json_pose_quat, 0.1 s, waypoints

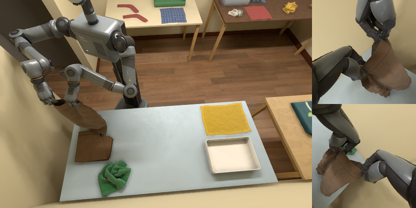R 535 -76 518, 4 -10 -99, 71 70 -4, 0, tips 16 46 120, 24 54 124, 6 54 123, -13 50 121. L 489 21 476, 4 -9 -100, -99 -16 -3, 1, tips 14 -35 124, 24 -51 125, 6 -54 127, -13 -48 121. Base. Camera 720 690 1329, -43 -18 -88, -37 93 0
{"right": {"position": [0.535, -0.076, 0.518], "rotation": [0.038, 0.386, 0.921, -0.036], "gripper": 0.000, "thumb": [0.016, 0.046, 0.120], "index": [0.024, 0.054, 0.124], "middle": [0.006, 0.054, 0.123], "ring": [-0.013, 0.050, 0.121]}, "left": {"position": [0.489, 0.021, 0.476], "rotation": [0.019, 0.761, -0.647, 0.045], "gripper": 0.001, "thumb": [0.014, -0.035, 0.124], "index": [0.024, -0.051, 0.125], "middle": [0.006, -0.054, 0.127], "ring": [-0.013, -0.048, 0.121]}, "base": [0.000, 0.000, 0.000]}

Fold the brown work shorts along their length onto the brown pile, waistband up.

{"right": {"position": [0.549, -0.072, 0.493], "rotation": [0.041, 0.386, 0.921, -0.033], "thumb": [0.021, 0.068, 0.109], "index": [0.022, 0.037, 0.116], "middle": [0.006, 0.048, 0.120], "ring": [-0.013, 0.051, 0.121]}, "left": {"position": [0.502, 0.027, 0.452], "rotation": [0.016, 0.760, -0.648, 0.046], "gripper": 0.000, "thumb": [0.021, -0.071, 0.107], "index": [0.022, -0.029, 0.114], "middle": [0.006, -0.040, 0.119]}}
